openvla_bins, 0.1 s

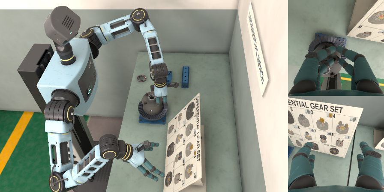R 46 255 1057, 76 36 54, 12 74 -66, 112, tips 18 -66 131, 19 65 131, -19 65 132, -19 -66 131. L 90 29 1412, 8 66 75, 6 75 -66, 0, tips 19 8 130, 19 -8 129, -19 -12 130, -19 14 131. Base. Camera 1223, -8 -66 -75

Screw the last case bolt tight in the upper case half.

128 128 128 128 128 128 254 128 128 128 128 128 128 128 128 128 128 128 128 126 130 126 132 157 161 0 128 126 126 128 131 126 128 133 126 128 124 126 128 128 128
